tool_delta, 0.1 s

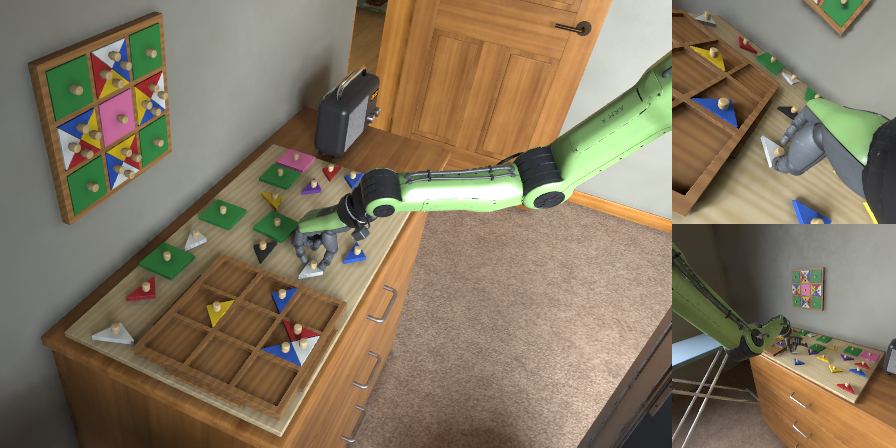R 43 763 861, 0 100 1, -92 0 39, 12, tips 15 27 125, 15 66 125, 7 43 74, -10 40 66. Base. Camera 802, 7 61 79, 99 -11 0

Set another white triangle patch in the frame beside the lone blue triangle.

R500500500500500500499t500503500i500497500m500500500r500500500 B500500500
